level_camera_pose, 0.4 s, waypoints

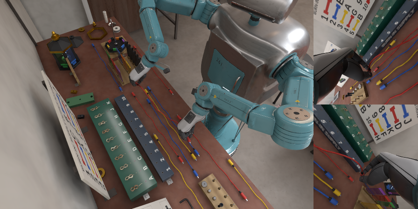R -110 768 644, -14 97 21, -85 -1 -53, 1, tips 14 35 125, 16 59 126, 7 44 65. L 117 770 352, 14 97 -21, 82 0 57, 1, tips 14 -35 125, 16 -58 126, 7 -44 65. Base. Camera 890, -1 83 56, 100 2 0
R472692411486597521415499447001t500500500i500500500m500500500 L529693338514597479582500557001t500500500i500500500m500500500 B500500500

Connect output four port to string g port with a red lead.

R463686397501600497414500449000t501511497i501489497m500501499 L517687335498600503582500557000t501492498i501508498m500500501
